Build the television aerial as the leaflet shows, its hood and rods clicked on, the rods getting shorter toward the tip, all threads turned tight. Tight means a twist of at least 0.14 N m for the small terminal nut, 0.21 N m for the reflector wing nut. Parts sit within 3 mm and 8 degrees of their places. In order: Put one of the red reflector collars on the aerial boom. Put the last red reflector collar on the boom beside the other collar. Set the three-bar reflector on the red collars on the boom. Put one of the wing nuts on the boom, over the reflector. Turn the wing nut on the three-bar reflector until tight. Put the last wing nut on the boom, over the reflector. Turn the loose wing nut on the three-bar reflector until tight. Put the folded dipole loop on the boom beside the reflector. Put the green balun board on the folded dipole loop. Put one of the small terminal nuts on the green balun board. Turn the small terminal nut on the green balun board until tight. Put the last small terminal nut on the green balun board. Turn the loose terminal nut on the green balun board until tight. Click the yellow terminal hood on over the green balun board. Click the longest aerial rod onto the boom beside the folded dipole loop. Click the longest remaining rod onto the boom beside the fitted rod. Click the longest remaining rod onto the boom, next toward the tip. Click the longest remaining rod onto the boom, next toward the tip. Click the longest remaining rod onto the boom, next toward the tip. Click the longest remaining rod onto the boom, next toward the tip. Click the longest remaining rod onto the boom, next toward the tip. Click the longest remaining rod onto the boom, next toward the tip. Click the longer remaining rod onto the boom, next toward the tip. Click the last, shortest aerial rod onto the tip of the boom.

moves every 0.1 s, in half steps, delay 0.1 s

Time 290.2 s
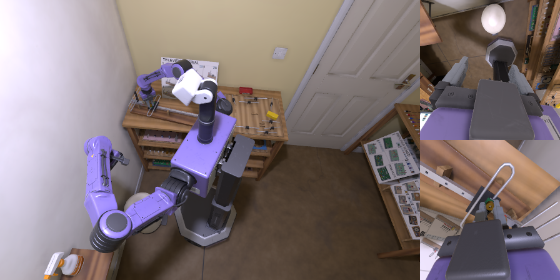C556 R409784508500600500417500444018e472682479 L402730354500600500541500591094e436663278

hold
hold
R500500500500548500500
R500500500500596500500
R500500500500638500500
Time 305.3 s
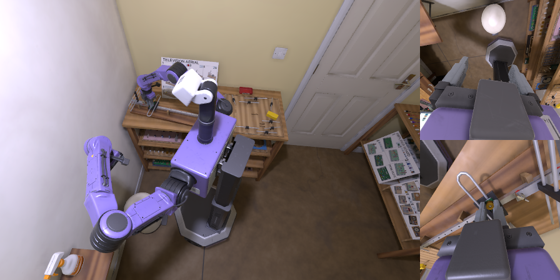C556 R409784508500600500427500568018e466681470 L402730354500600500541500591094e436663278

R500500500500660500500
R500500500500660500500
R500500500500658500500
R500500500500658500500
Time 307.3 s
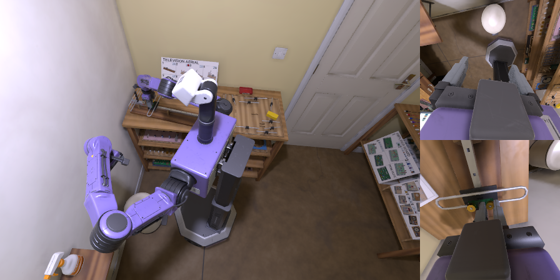C556 R409784508500600500476500403018e455689451 L402730354500600500541500591094e436663278

hold
hold
hold
R500500500500500500511
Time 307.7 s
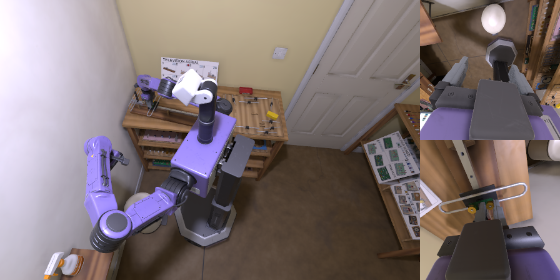C556 R409784508500600500470500405018e455689450 L402730354500600500541500591094e436663278

hold
hold
hold
R500500500500494500500
R497500500500456500500
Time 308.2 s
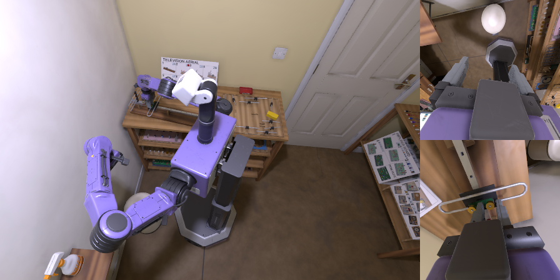C556 R409784508500600500470500405029e455689450 L402730354500600500541500591094e436663278

R494500500500412500500e500502506
R493500498500376500500
R493500493500360500500
R496500490500354500500
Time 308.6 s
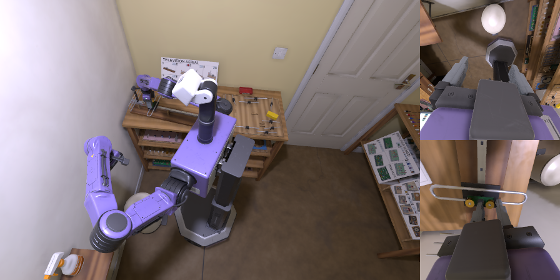C556 R408784508500600500514500401029e455689451 L402730354500600500541500591094e436663278

R497500489500352500500
R502500490500352500500e507486504
R506498492500350500500e507484504
R509500494500350500500
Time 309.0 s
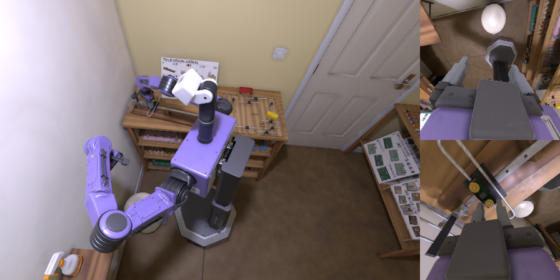C556 R408784506500600500581500441029e456687452 L402730354500600500541500591094e436663278

R511500497500350500500
R511500500500352500500
R513500502500360500500
R507498502500396500500
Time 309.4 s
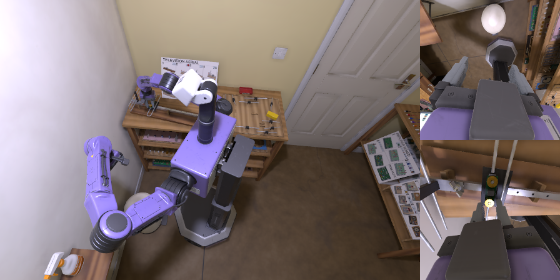C556 R409784506500600500598500518029e458684454 L402730354500600500541500591094e436663278

R504500501
R503504500
R500508500500492500500
R500508500
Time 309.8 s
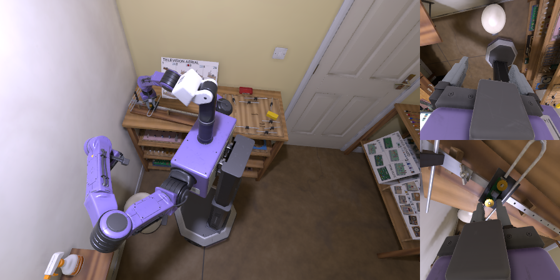C556 R410785506500600500586500551029e459682457 L402730354500600500541500591094e436663278

R500506500500500500471
hold
hold
hold
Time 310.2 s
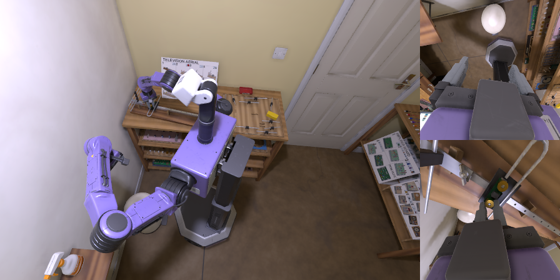C556 R410785506500600500586500551018e459683457 L402730354500600500541500591094e436663278

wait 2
R497500497500542500500e492508486
R494500497500584500500
R492500497500620500500
R490500498500634500500
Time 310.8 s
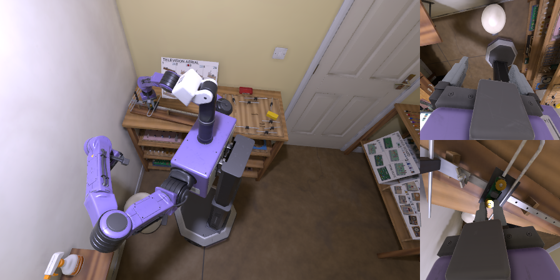C556 R410785506500600500596500529018e458684455 L402730354500600500541500591094e436663278

R490500501500640500500
R489500503500642500500
R490500504500642500500e490522487
R491500506500634500500e490522490
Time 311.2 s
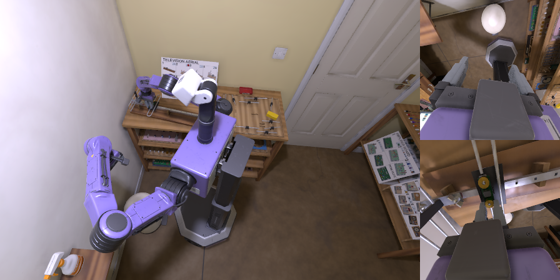C556 R408785506500600500589500455018e456687453 L402730354500600500541500591094e436663278

R494500506500598500500e493518490
Re496510496
R499500501500524500500
hold
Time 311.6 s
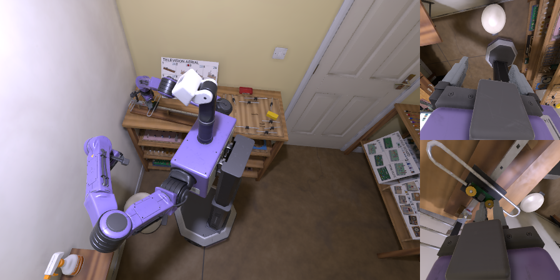C556 R407785507500600500556500417018e456689452 L402730354500600500541500591094e436663278

hold
hold
R500500500500500500511
hold
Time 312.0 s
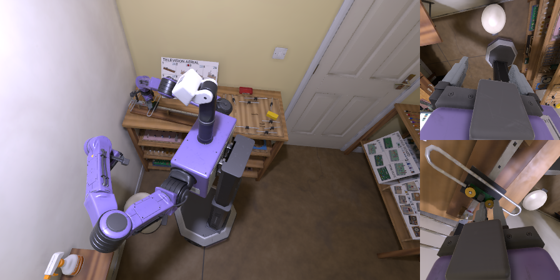C556 R407785507500600500554500416018e456689452 L402730354500600500541500591094e436663278

hold
hold
R500500500500492500500
R503500497500458500500
R504500496500416500500
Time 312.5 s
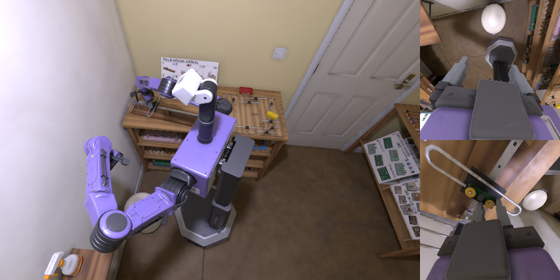C556 R407786507500600500556500417029e456689452 L402730354500600500541500591094e436663278

R509500494500382500500
R509500494500366500500
R510498496500362500500e510480507
R511498497500360500500e508482509
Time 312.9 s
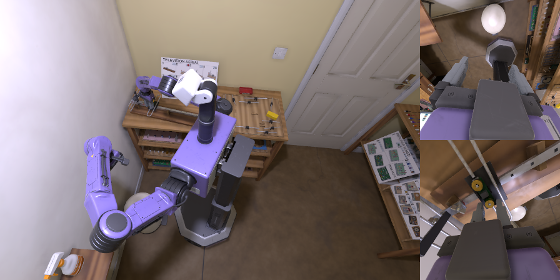C556 R408786506500600500593500463029e457686454 L402730354500600500541500591094e436663278

R511498500500358500500e510482513
R513500502500366500500e511482517
R508500500500400500500e510486516
R504500501500442500471
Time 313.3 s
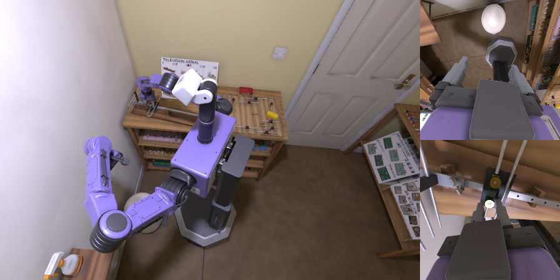C556 R410785506500600500596500529029e458684455 L402730354500600500541500591094e436663278

hold
hold
R500500500
hold
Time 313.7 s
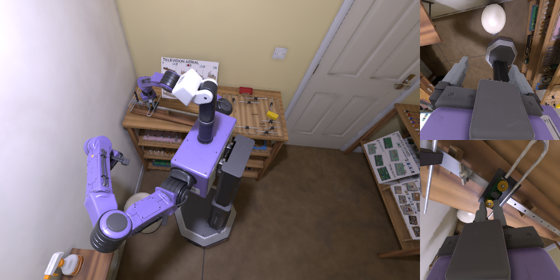C556 R410785506500600500585500552018e459683456 L402730354500600500541500591094e436663278

hold
R497500500500544500500
R493500498500586500500
R490500498500622500500
R489500500500634500500e488520479
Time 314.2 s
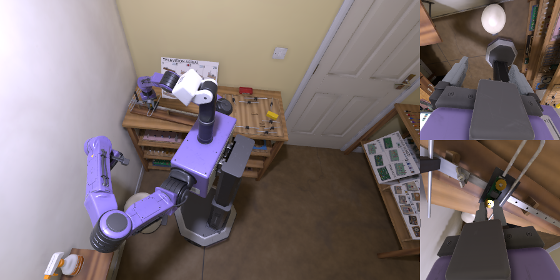C556 R410785506500600500596500529018e458684455 L402730354500600500541500591094e436663278

R489500503500640500500e488522481
R490500504500640500500e489522483
R490500507500640500500e490522487
R491500508500634500500
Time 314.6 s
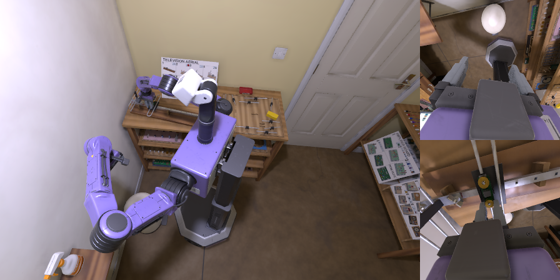C556 R408785506500600500593500464018e457687453 L402730354500600500541500591094e436663278

R494500506500598500500
R496500504500558500500
hold
hold
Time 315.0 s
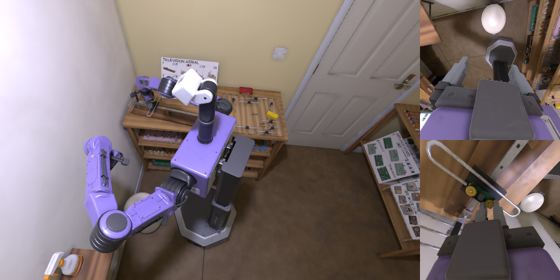C556 R407786507500600500557500418018e456689452 L402730354500600500541500591094e436663278

hold
hold
R500500500500500500511
hold
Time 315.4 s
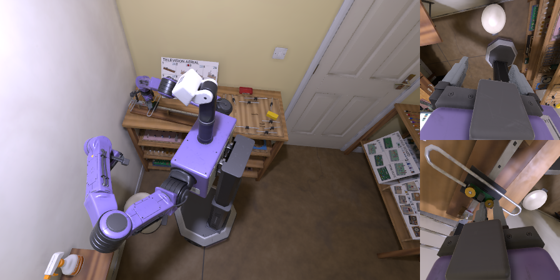C556 R407786507500600500554500416018e456690452 L402730354500600500541500591094e436663278

hold
hold
R501500499500492500500
R503498497500456500500
R506500494500416500500
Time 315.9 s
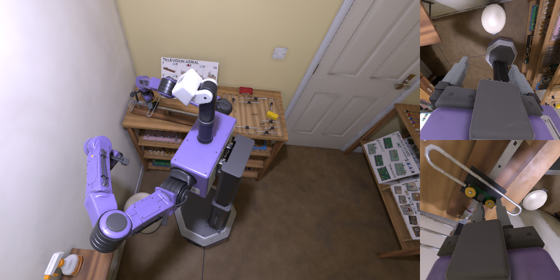C556 R407786507500600500556500417029e456689452 L402730354500600500541500591094e436663278

R509500494500382500500
R510500496500366500500e508482506
R511498497500362500500e508482509
R511498497500360500500e508482509
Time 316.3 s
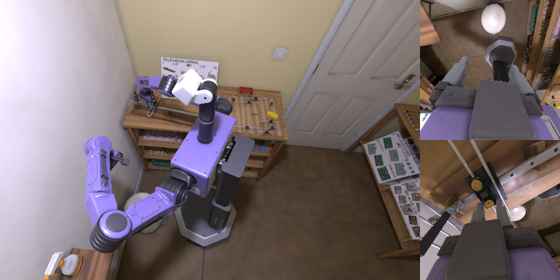C556 R408786506500600500589500455029e456687453 L402730354500600500541500591094e436663278

R511500500500360500500e511482514
R510500502500366500500e512482519
R507500502500400500500e508488514
R504500501500442500471
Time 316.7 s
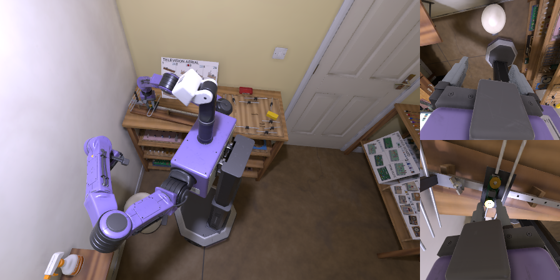C556 R410785506500600500596500528029e458684455 L402730354500600500541500591094e436663278

hold
hold
hold
hold
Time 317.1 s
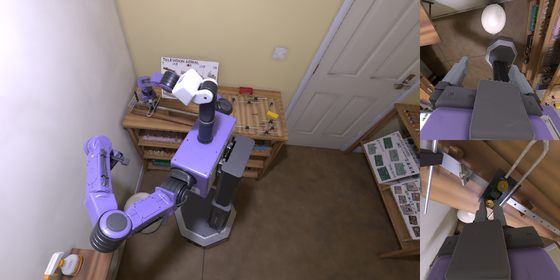C556 R410785506500600500586500552018e459683456 L402730354500600500541500591094e436663278

hold
R499500499500542500500
R494500497500586500500
R492500497500622500500
R490500498500636500500
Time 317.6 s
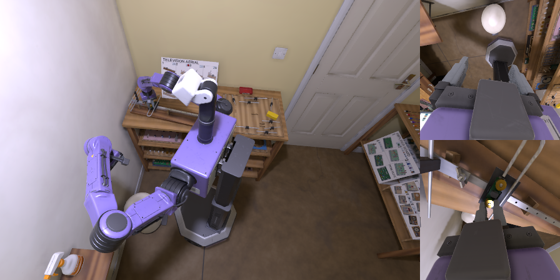C556 R410785506500600500593500537018e458684455 L402730354500600500541500591094e436663278

R490500501500638500500
R489500503500640500500e489524486
R490500504500640500500e489524489
R491500506500634500500e492522489
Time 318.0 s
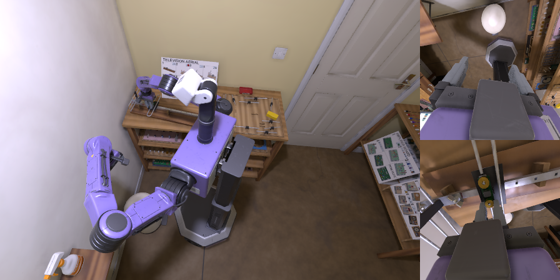C556 R408785506500600500593500465018e457687453 L402730354500600500541500591094e436663278

R494500506500598500500
R496500504500558500500
hold
hold
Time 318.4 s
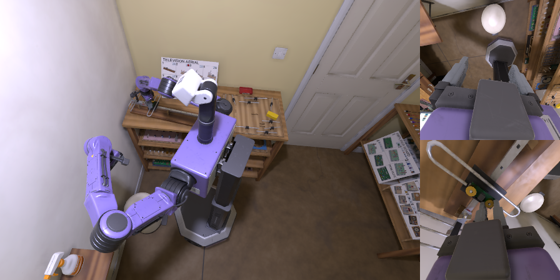C556 R407786507500600500557500418018e456689452 L402730354500600500541500591094e436664278

hold
hold
R500500500500500500511
hold
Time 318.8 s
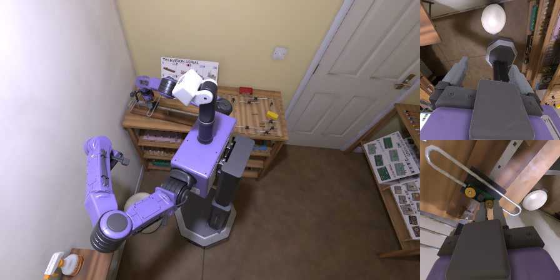C556 R407786507500600500554500416018e456690452 L402730354500600500541500591094e436664278

hold
hold
R501498499500492500500
R503498497500458500500
R504500496500416500500
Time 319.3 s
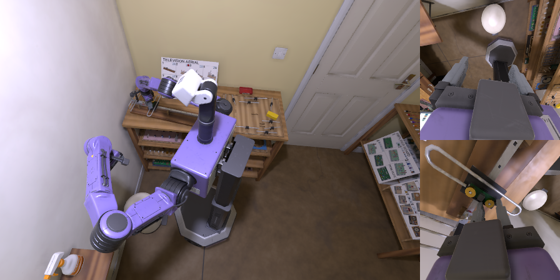C556 R407786507500600500555500416029e456690452 L402730354500600500541500591094e436664278

R509500494500382500500
R509500494500366500500e507482504
R510498496500360500500e508480509
R511500497500360500500e508482509
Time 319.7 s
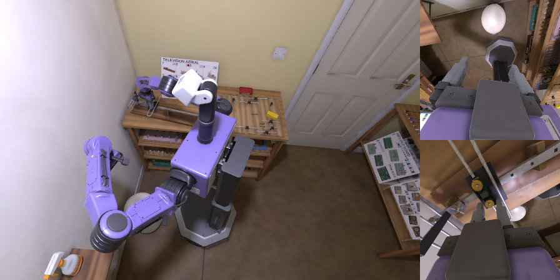C556 R408785506500600500593500463029e457687453 L402730354500600500541500591094e436663278

R513500502500360500500e510482516
R513500502500366500500e511482517
R507500502500400500500e508488514
R504500501500442500471
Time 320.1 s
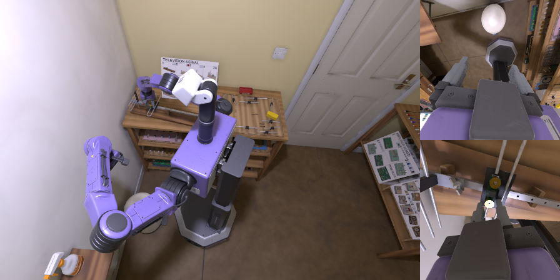C556 R410785506500600500596500528029e458684455 L402730354500600500541500591094e436663278

hold
hold
hold
hold
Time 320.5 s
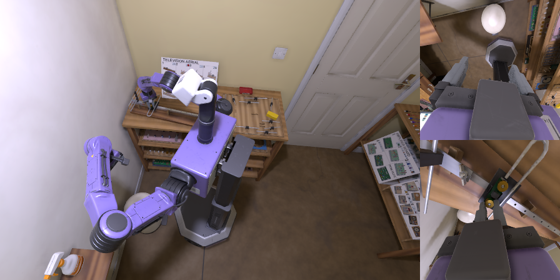C556 R410786506500600500586500552018e459683456 L402730354500600500541500591094e436663278

hold
R499500499500544500500
R494500497500586500500
R492500497500622500500
R490500498500634500500
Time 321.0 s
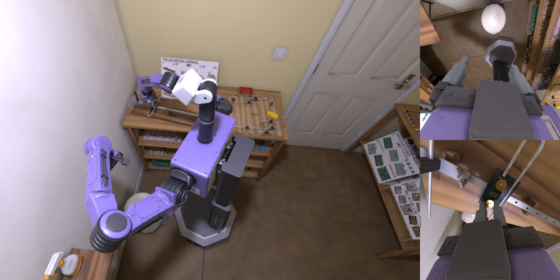C556 R410786506500600500593500536018e458684455 L402730354500600500541500591094e436663278

R490500501500638500500e488522484
R489500503500640500500e490522484
R490500504500642500500e490522487
R491500506500634500500e492520491
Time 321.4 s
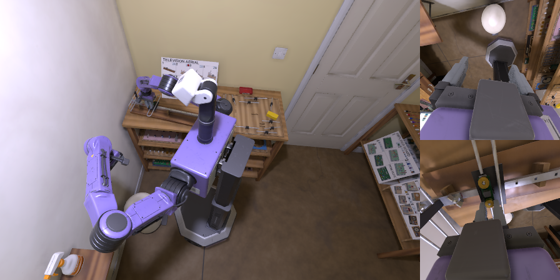C556 R408786506500600500590500456018e456688452 L402730354500600500541500591094e436663278

R494500506500600500500
hold
hold
hold
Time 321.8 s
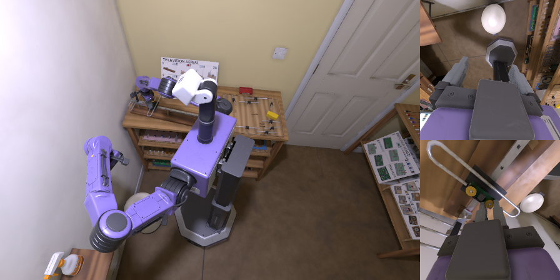C556 R407786507500600500558500419018e455689452 L402730354500600500541500591094e436663278

hold
hold
R500498500500502500511
hold
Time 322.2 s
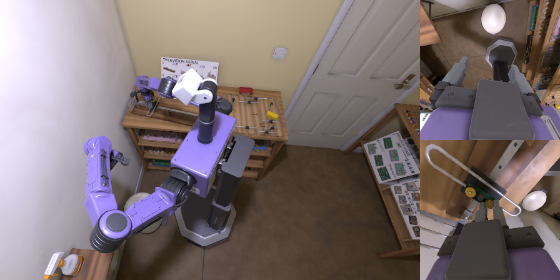C556 R407786507500600500555500417018e455690452 L402730354500600500541500591094e436663278

hold
R500500500
R500500500500494500500
R503500497500458500500
R506500494500416500500
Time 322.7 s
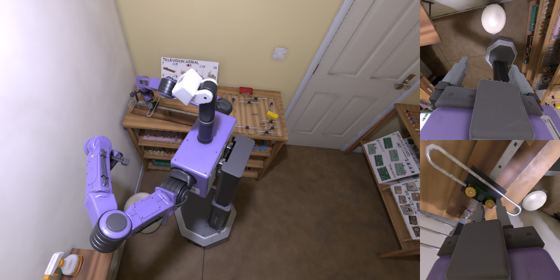C556 R407785507500600500559500419029e456689452 L402730354500600500541500591094e436663278

R509500494500382500500
R509500494500368500500e507484504
R510500496500362500500e507484507
R511500497500360500500e510482510
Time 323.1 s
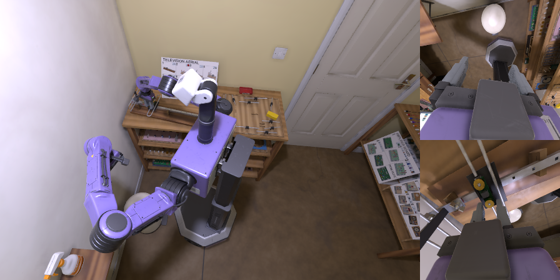C556 R408785506500600500593500463029e456687453 L402730354500600500541500591094e436663278

R511500500500358500500e512480516
R511500503500366500500e512482519
R508498503500400500500e508488514
R504500501500442500471
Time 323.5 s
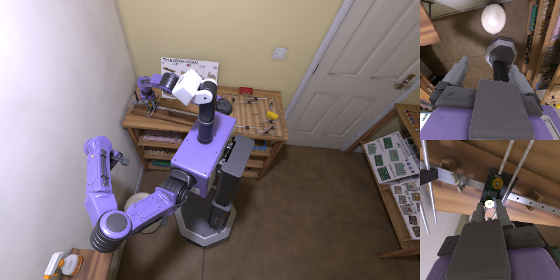C556 R410786506500600500593500537029e458684455 L402730354500600500541500591094e436663278

hold
R501500499
hold
hold
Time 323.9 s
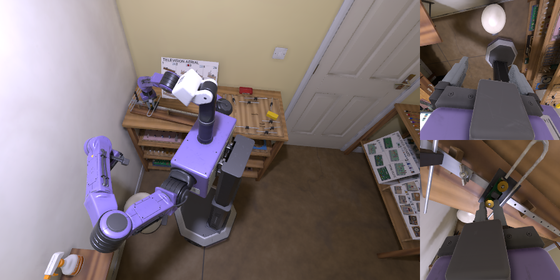C556 R410785506500600500585500552018e459684456 L402730354500600500541500591094e436663278

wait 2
R497500497500544500500
R494500497500580500500
R494500497500582500500
hold
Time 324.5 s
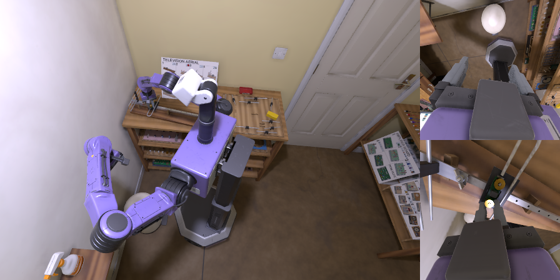C556 R410785506500600501597500526019e458684454 L402730354500600500541500591094e436663278

hold
hold
hold
hold
